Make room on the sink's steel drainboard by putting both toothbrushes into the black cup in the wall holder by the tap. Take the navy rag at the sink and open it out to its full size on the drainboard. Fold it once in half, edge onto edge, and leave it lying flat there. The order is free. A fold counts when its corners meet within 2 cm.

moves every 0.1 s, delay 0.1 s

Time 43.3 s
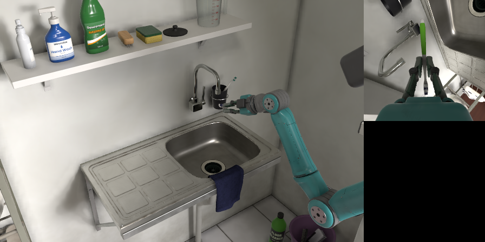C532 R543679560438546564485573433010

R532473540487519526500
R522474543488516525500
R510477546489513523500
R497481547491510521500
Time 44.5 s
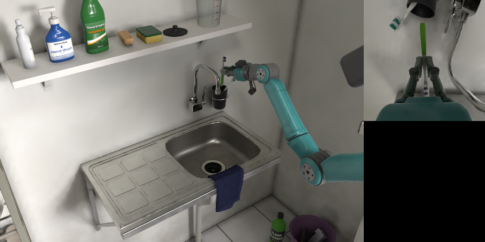C532 R543663607440529575429525434010

R499499499
hold
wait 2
R500502500499501501500
R500507501498502501500
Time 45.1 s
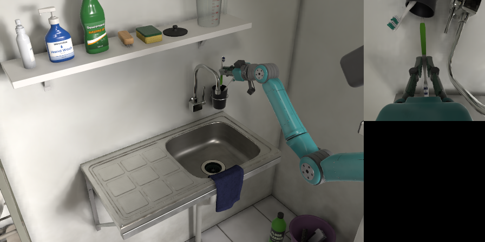C532 R542663607440529575429525434010

R500514502497503501500
R499520504495504501500
R499525506493505502500
R500526507491506502500
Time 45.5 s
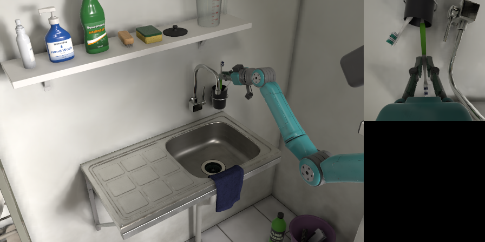C532 R541671609444532576425520436010

R501525507490505501500
R501523507491504501500
R501520506492503501500
R501515505493503500500
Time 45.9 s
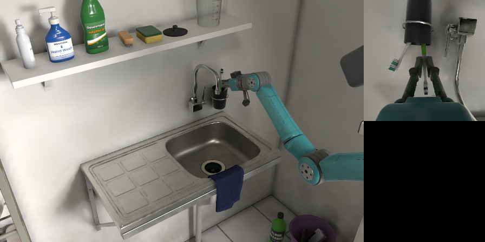C532 R541682612448541575421509440010

R501510503494502500500
R501506502496501500516
R501502500
hold
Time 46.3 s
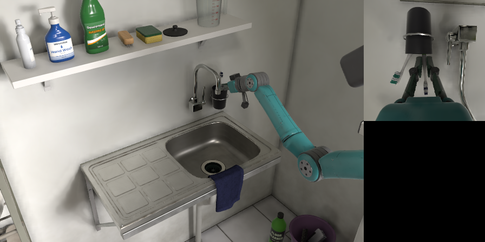C532 R541687614450547573419504441010

hold
hold
hold
hold
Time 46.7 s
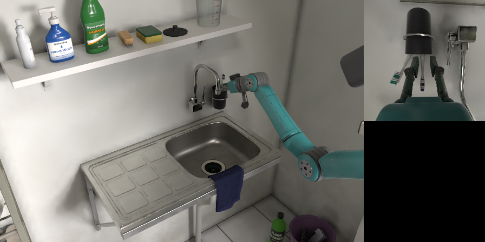C532 R541687614450547573419504441026

hold
R503496496
R507493491
R512489484
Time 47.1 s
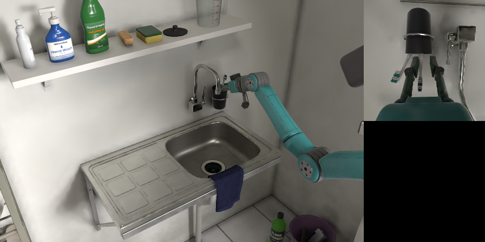C532 R542686613450547573419504441026

R516486478
R520484471502498500500
R523487465504496498505
R525496460507494496500
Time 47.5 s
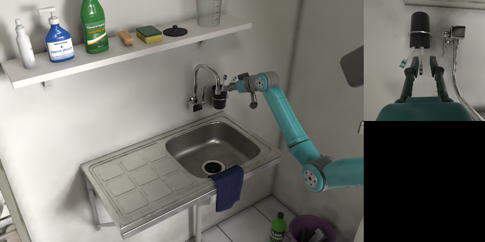C532 R550681602449546573420506440026

R526504457511490494510
R528513453516487492500
R529520450519486490514
R529523449521485489500
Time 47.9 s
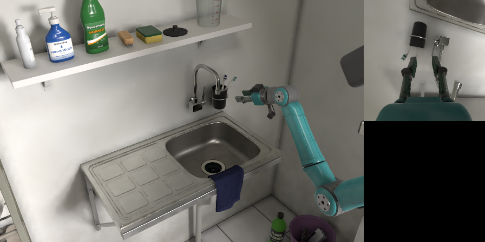C532 R561685583442538572432526432040

R529523449522485490505
R528524449523486490500
R527526451524487490506
R522530454525488490500
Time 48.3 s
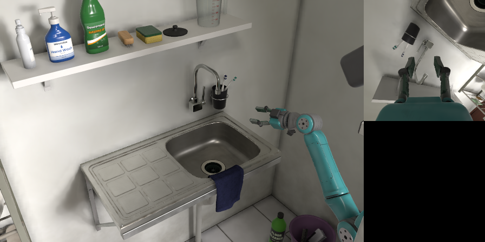C532 R573695561432525569454559434048

R516534457526488490506
R511536463526489491500
R506536468525490493500
R504536471524490493506
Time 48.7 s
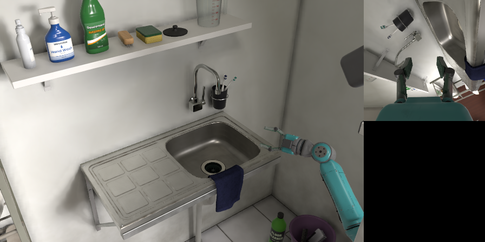C532 R579710543424510564474586456058

R504535473524491494500
R503535473525492494500
R503535472525493494506
R503535472525494495500
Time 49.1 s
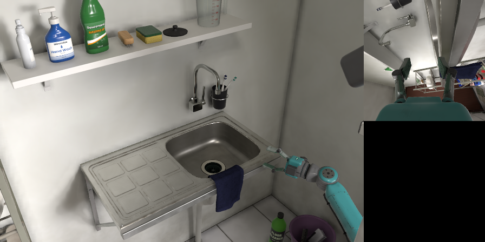C532 R580726531416497555487598487066

R503535472526495496505
R501537473528495496500
R498539473530495497500
R492539477531495498504
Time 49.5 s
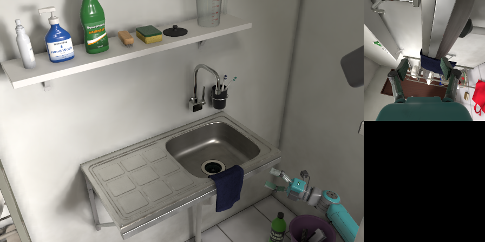C532 R580743519412482544494596526075

R485537483531496499500
R478534490530496500500
R472531496529497501500
R469529499528498502505
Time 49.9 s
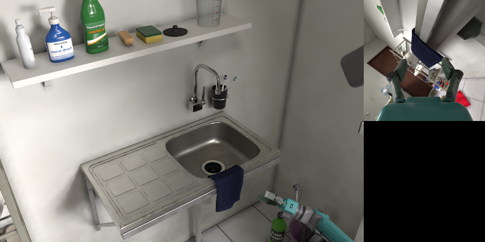C532 R573759513410466527492575565079

R469529499527499503500
R472527499525500503500
R477523500520500503500
R481519500516500503500
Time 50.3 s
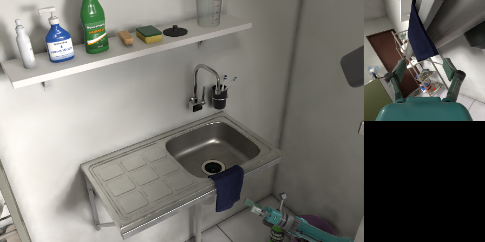C532 R560772513412454511488544589084

R486514499512501502500
R491509499508501501503
R495504499504500501503
R498500499502499500503
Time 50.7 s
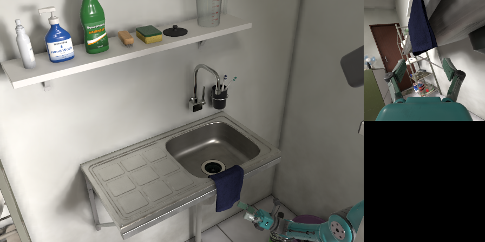C532 R554777514414449505488529595084

R501499499500499499503
hold
R500499499500500500500
hold
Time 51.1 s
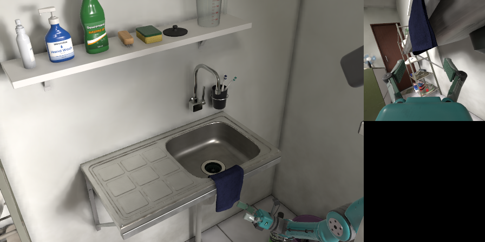C532 R554777514414450504488529595087

hold
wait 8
R500499499
hold
hold
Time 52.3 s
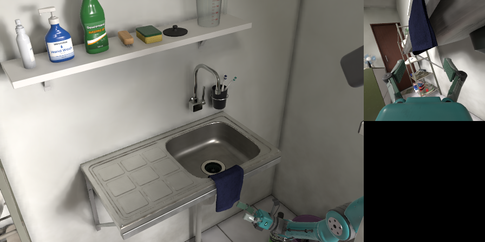C532 R554778513414450504488529595087

hold
R498496499
R494493497
R490489495
R487486493
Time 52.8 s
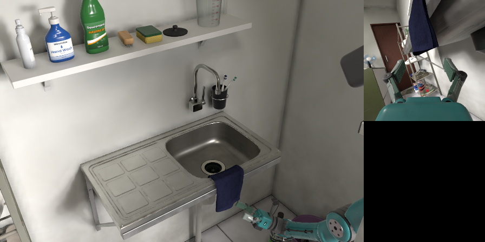C532 R552776513414450504488529595087

R484482493
R484481493
R487482494
R490485496
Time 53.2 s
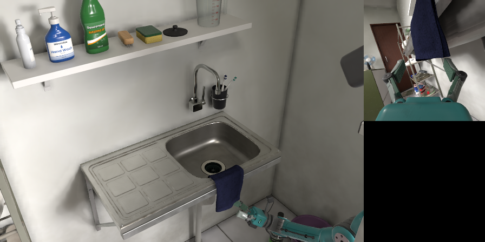C532 R545770511414450504488528595087

R493489497
R497493498
R499496499
hold
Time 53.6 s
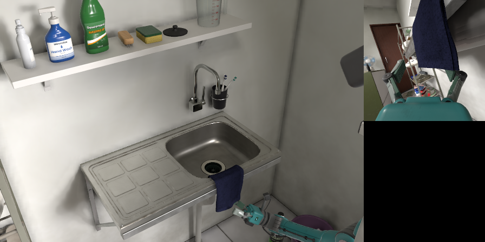C532 R542765509414450504488529595087

hold
R501498500500501500460
R501498500500501500460
R500499499500500500460
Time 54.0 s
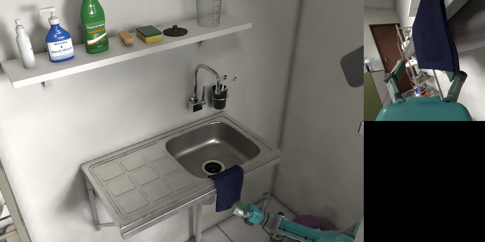C532 R542765509414450505489529595087

R500499499
R501499499500500500460
R501498499501500500460
R500498499501500500460
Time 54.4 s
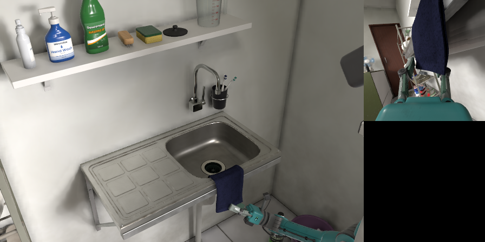C532 R542765509414450505489529595047

R500499500500500500490
R501499500500500500460
R501499499500500500463
hold
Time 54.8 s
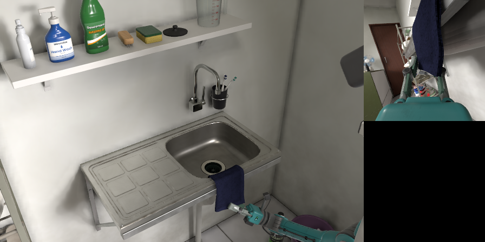C532 R542765509414450504489528595037

hold
hold
hold
hold
